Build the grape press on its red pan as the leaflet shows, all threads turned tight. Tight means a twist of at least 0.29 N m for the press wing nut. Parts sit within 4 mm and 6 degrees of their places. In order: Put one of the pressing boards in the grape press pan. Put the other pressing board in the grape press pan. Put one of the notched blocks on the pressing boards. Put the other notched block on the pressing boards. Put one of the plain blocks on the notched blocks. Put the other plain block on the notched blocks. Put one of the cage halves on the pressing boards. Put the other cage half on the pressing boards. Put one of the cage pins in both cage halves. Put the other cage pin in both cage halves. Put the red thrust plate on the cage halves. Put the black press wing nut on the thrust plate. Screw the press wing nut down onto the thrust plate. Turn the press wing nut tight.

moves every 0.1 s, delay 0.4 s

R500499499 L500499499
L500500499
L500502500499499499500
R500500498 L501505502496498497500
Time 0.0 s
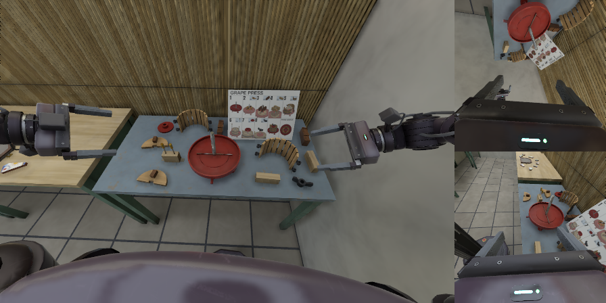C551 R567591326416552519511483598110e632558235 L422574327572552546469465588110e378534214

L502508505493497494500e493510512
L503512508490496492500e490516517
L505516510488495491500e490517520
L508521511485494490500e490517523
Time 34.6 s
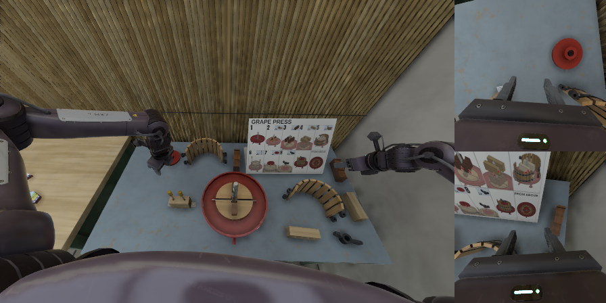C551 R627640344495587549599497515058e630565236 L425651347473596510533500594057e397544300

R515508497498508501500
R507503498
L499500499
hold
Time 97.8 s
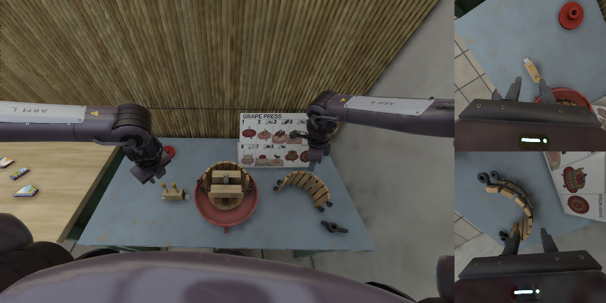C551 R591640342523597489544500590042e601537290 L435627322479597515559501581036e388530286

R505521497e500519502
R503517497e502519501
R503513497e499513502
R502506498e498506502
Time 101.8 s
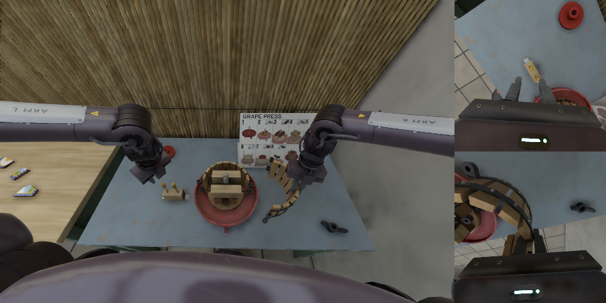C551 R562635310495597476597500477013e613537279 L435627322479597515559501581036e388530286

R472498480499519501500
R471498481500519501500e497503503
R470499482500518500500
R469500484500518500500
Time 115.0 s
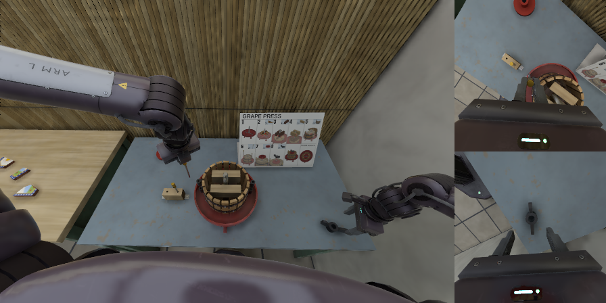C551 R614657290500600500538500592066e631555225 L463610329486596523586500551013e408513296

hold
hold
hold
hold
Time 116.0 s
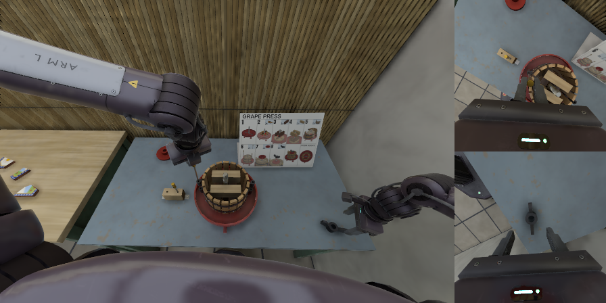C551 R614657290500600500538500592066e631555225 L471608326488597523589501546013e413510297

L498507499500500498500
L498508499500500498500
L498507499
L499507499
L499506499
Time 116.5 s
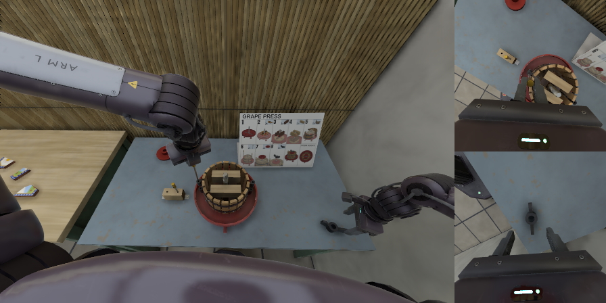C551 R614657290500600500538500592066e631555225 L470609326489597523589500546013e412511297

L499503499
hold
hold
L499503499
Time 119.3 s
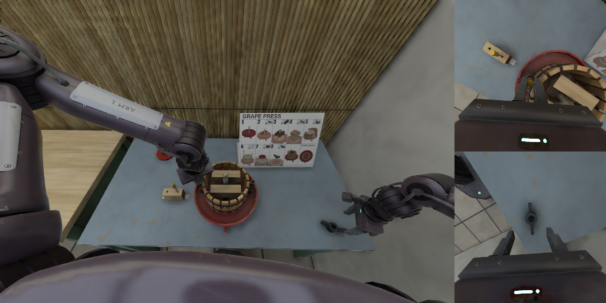C551 R614657290500600500538500592066e631555225 L470637325490597523589499546013e419525308

hold
hold
hold
hold
hold
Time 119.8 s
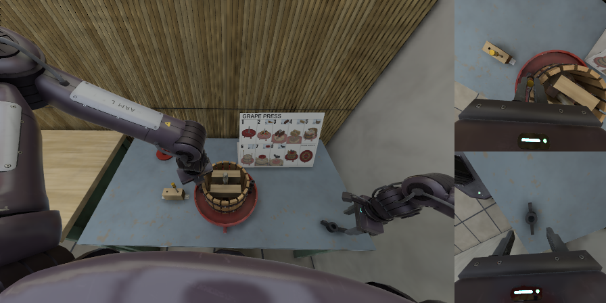C551 R614657290500600500538500592066e631555225 L470637326490597523589498546013e418525308

hold
hold
L499491499
L497482499500500500505
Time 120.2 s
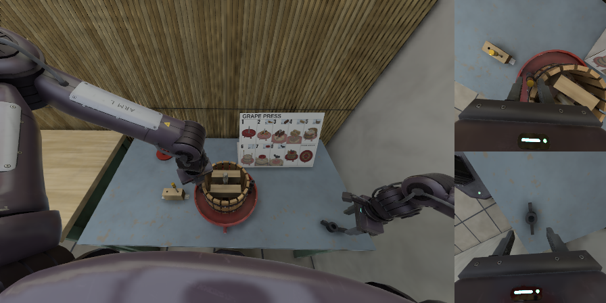C551 R614657290500600500538500592066e631555225 L470637326490597523589498546030e418525308

L490474498500496500500
L480472496500492501500
L469479495500488501500
L460489495500485501500
L459499495500485501500
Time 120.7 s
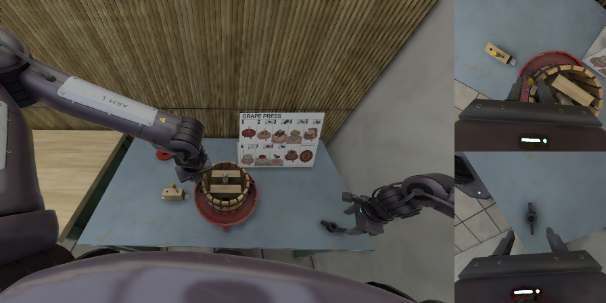C551 R614657289500600500538500592066e631555225 L470632325490597523589498547030e417523306

L463506495499487501500e479505488
L474507496499491501500
L484505497500494501500
L492502497
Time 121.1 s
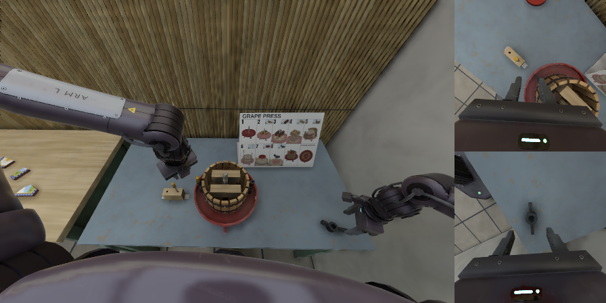C551 R614657290500600500538500592066e631555225 L454625324484597520576499565035e403521297

L497500498500499500500
hold
hold
L497508501
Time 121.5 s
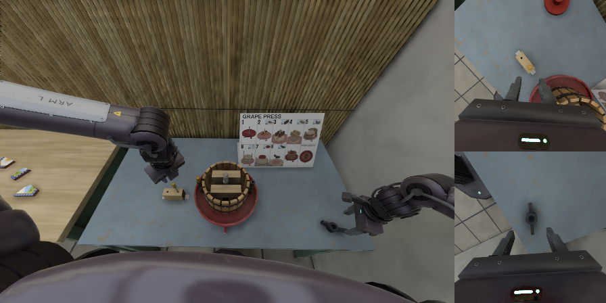C551 R614657290500600500538500592066e631555225 L446628322481597518569500572035e398523294

L495517502
L494525504501499500500e499520509
L494530505e498528510
L493532504e495529507
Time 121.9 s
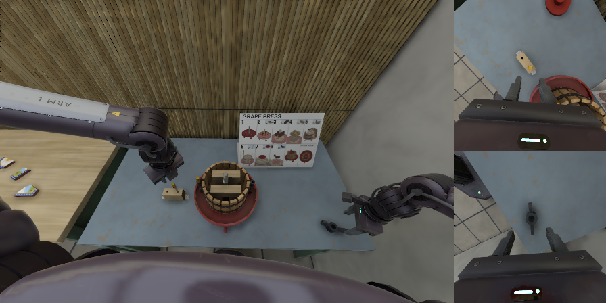C551 R614657290500600500538500592066e631555225 L445629323481597518569500572035e398523294

L493530504e493530504
L494525503e495527503
L495520502e497520502
L497516502e499514502
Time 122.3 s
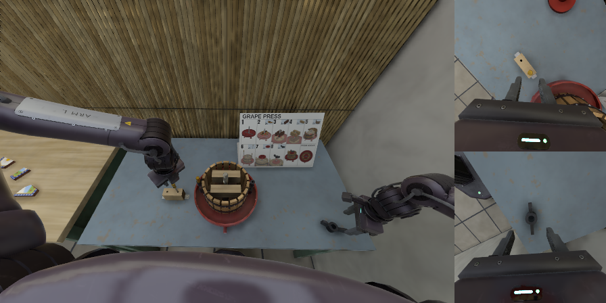C551 R614657290500600500538500592066e631555225 L443642325481597518568500573035e397533298

L497513502e499511501
L498507500e500507501
hold
hold
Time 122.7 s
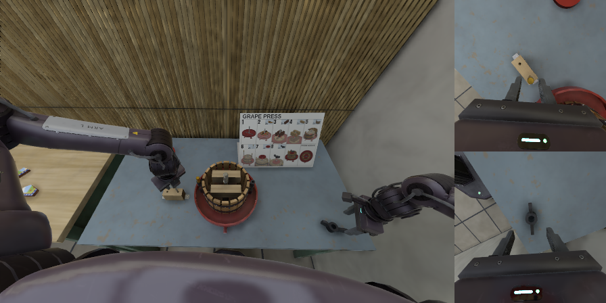C551 R614657290500600500538500592066e631555225 L441651326481596518569500573035e395543299

L499499499500500500465
hold
hold
hold
hold
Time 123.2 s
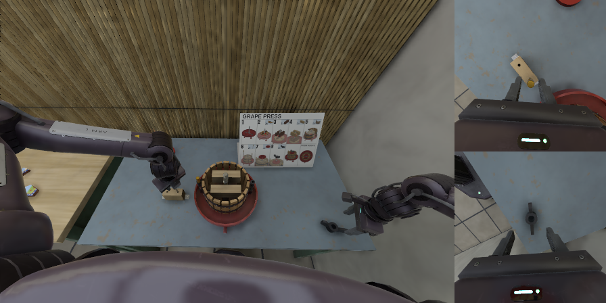C551 R614657290500600500538500592066e631555225 L441653327481596518568500573035e395545299

hold
hold
hold
hold
hold
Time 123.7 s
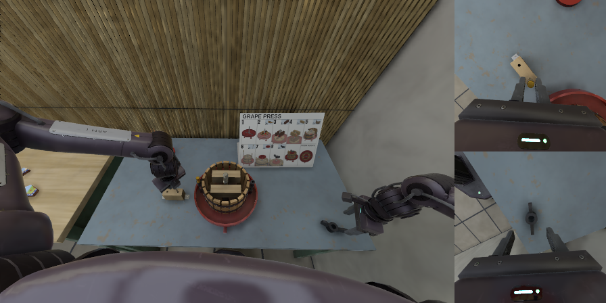C551 R614657290500600500538500592066e631555225 L441653327481596518568500573014e395545299

L500491499
L500481499
R499499499 L499474499
L499471499
L500469499
L502469499500501500500
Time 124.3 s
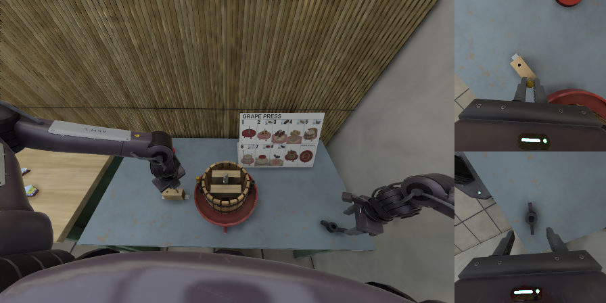C551 R614657289500600500538500592066e631555225 L441651327481596518569500573014e394543298

L511467503500505500500e505482500
L521465506500510500500e515472505
L528463507500513500500e521467506
L532462508500515500500e524465504
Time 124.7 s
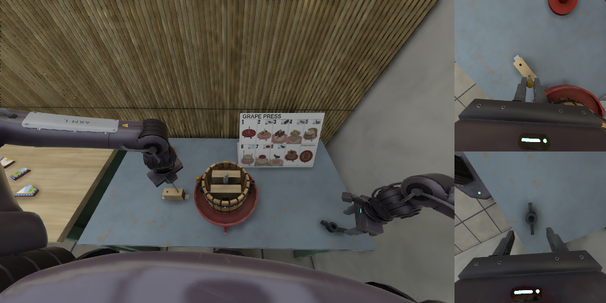C551 R614657290500600500538500592066e631555225 L441640327481596518569500573014e392539295

L534462509500516500500e527463502
L535463509500516500500e528465501
L537466508500517500500e527474502
L539470506500517500500e526481504
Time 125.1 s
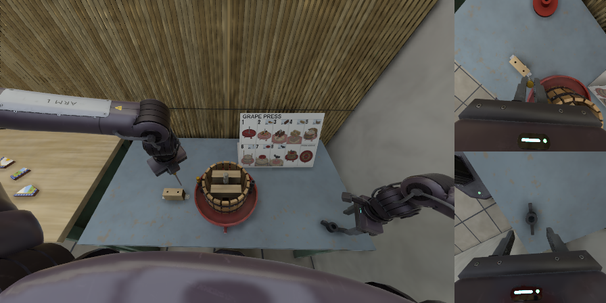C551 R614657290500600500538500592066e631555225 L449625329484597520578500563014e397528295

L543475504500516500500e531480503
L546479502500515499500e536478501
L548486498500514499500e538485504
L549493494500512500500e539492508
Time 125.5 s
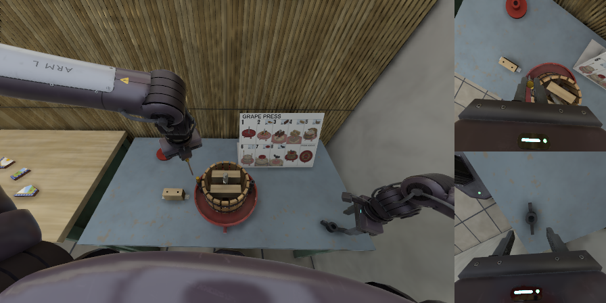C551 R614657290500600500538500592066e631555225 L468607334489596524592500539014e411511296

L549500491500510500500e541498510
L548505490500509499500e541502510
L547510488500507499500
L545512487500505499500
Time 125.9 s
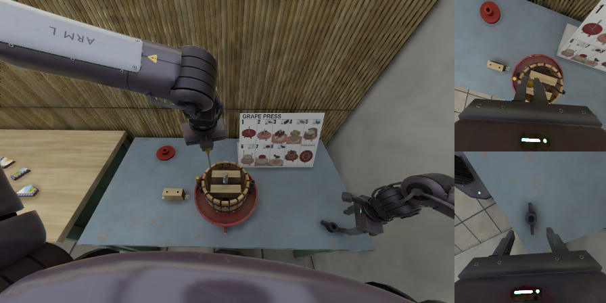C551 R614657290500600500538500592066e631555225 L488599334495597526598501518014e428504298

L541513486501504500500
L535513487501504500500
L525509490
L515506494500501499500
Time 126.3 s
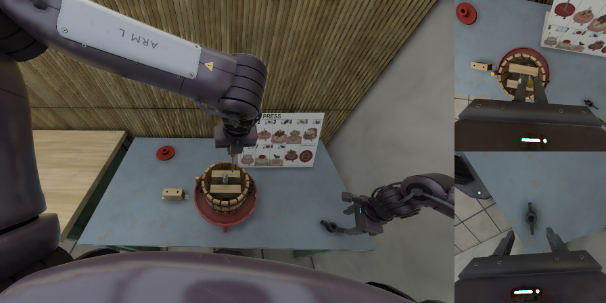C551 R614657290500600500538500592066e631555225 L510603330498597526600501505014e446506302

L506503497
L501500498
hold
hold
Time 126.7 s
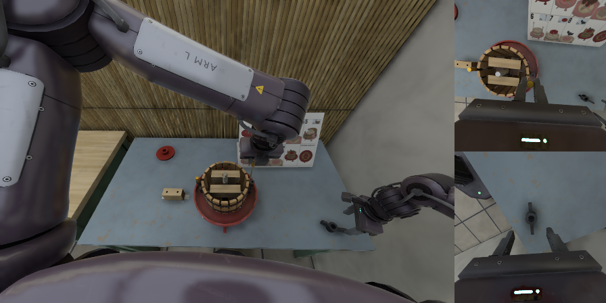C551 R613657290500600500538500592066e630555225 L524608325499596526600501501014e457509303

L499503500502500500500
L499506501503500500500
L499507500503500500500
L499507499
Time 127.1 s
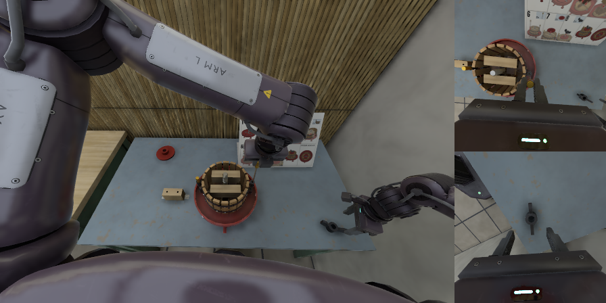C551 R613657290500600500538500592066e631555225 L526608325500596526600500501014e458509303

L498507499
L498506499
L498504499
hold
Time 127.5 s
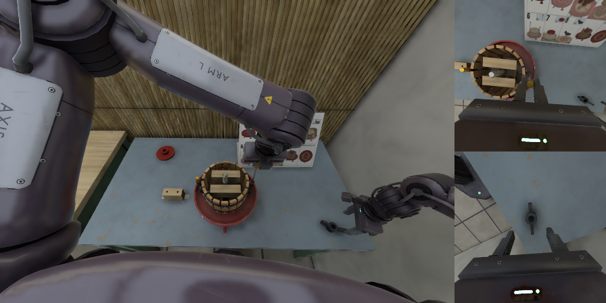C551 R613657290500600500538500592066e631555225 L526611325499595530600500501014e460510303

L499499499
hold
hold
hold
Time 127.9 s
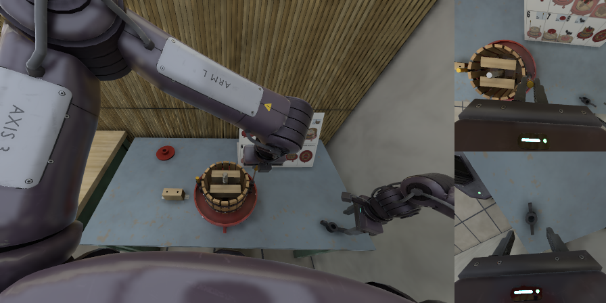C551 R613657290500600500538500592066e631555225 L526614325499595530600500501014e460511304

L498503499
L498507499
L499509499
L499508499
L499508498
L499509498
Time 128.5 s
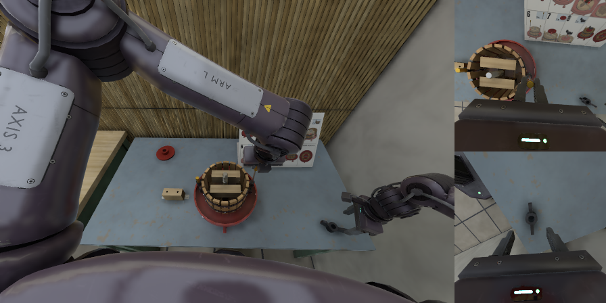C551 R613657290500600500538500592066e631555225 L525615326499595530600500501014e460512304

L499511499
L499512499
L499514499
L499515499
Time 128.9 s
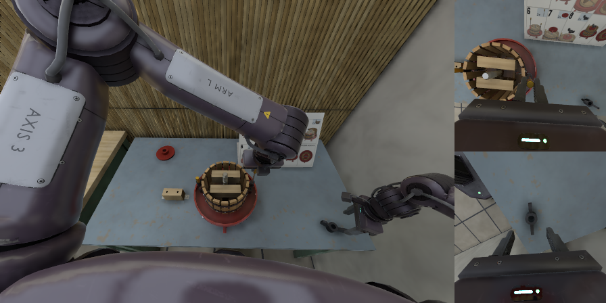C551 R613657290500600500538500592066e631555225 L526619325499595530600500501014e462514305

L498514499
L499511499
L499510499
L498509499
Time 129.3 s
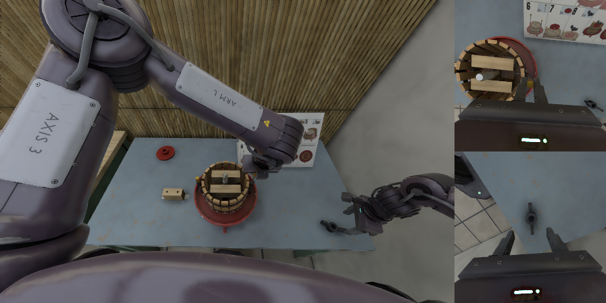C551 R613657290500600500538500592066e631555225 L526626326499595530600500501014e464518306

L498509499
L499509498
L499509498
L499509498
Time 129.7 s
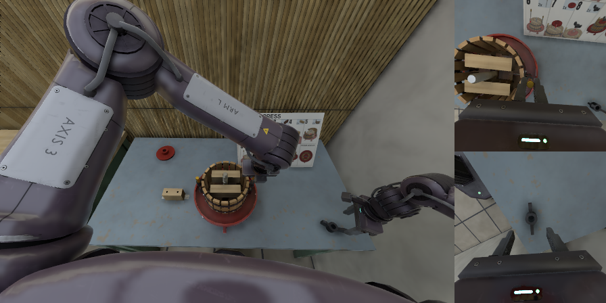C551 R613657290500600500538500592066e631555225 L526630326499595530600500501014e465520307

L499509498
L499508498
L498505498
hold
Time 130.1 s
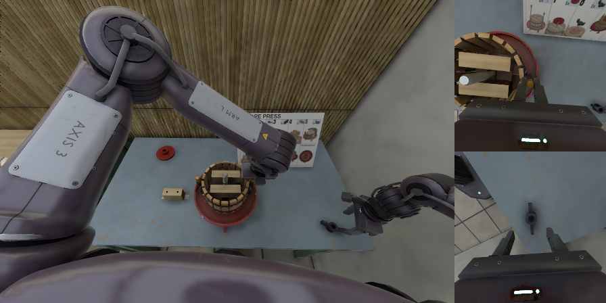C551 R613657290500600500538500592066e631555225 L526635325499595530600500501014e467523308

hold
L499499499
hold
hold
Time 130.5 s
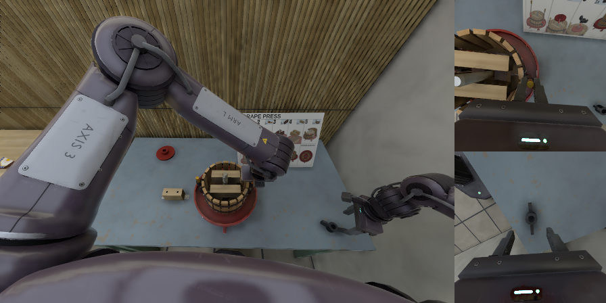C551 R613657290500600500538500592066e631555225 L525638325500595530600500501014e468525308

L499499499500500500517
hold
hold
hold
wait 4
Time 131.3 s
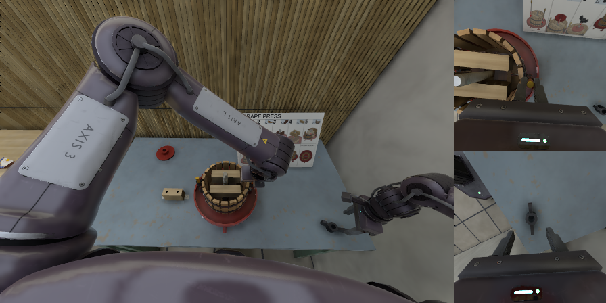C551 R613657290500600500538500592066e631555225 L526638325499595530600500501016e468525309

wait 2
L499490499
L498481500500499500500
L495480503499493500500
L493485506497487500500
L491489509496484500500
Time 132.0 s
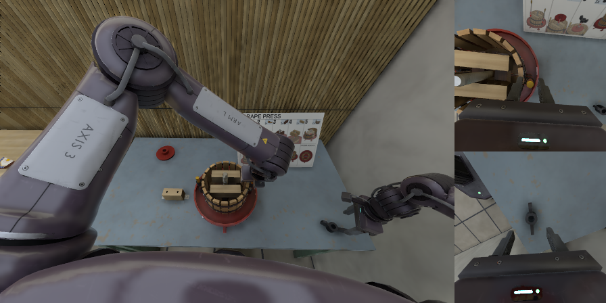C551 R613657290500600500538500592066e631555225 L526637325499595530600500501030e468525309

L490491510496482499500
L489492509497482499500
L488493509497482499539
L488494509497482498500
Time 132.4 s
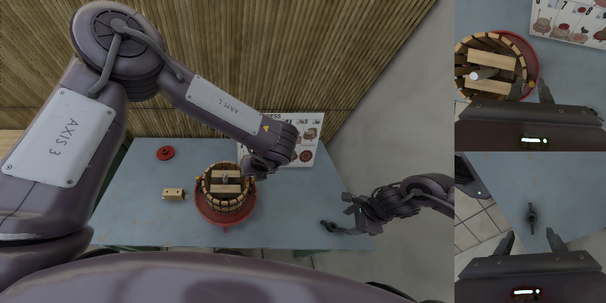C551 R613657290500600500538500592066e631555225 L524630327496596527599501514030e465522308

L488495508497482498500
L487496509497482498500
L487497509497482498500
L486497510497481498500
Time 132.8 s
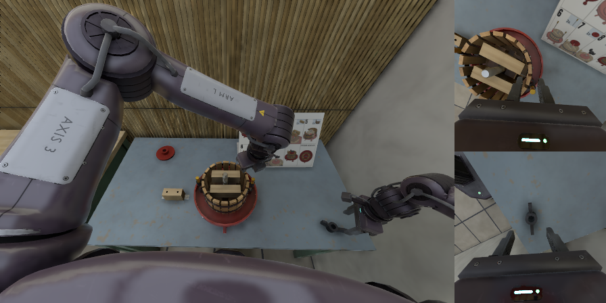C551 R613657290500600500538500592066e631555225 L519626332491598519590500544033e460523310

L486497509497482497500
L485497509498482497500
L484498509498482497500
L484499510498482497500
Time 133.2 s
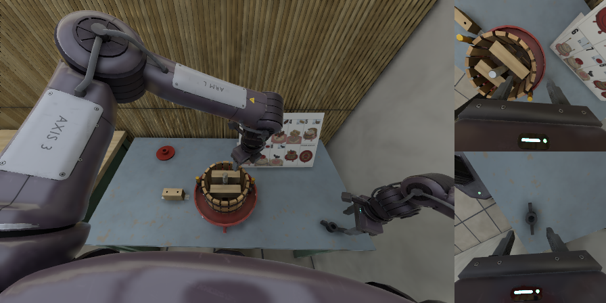C551 R613657290500600500538500592066e631555225 L513625337489599511574501567069e455525312

L484500510498482497500
L483500510498482496500
L482500510499482496500
L482501510499482496500
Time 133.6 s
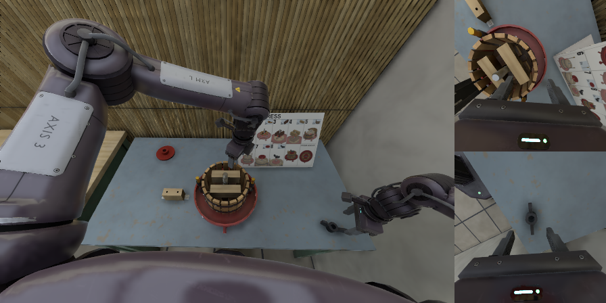C551 R614657290500600500538500592066e631555225 L508625341492599505555500583069e450526313

L482501509499482496500
L481501510500482497500
L480503511500482497500
L479504511500482496500
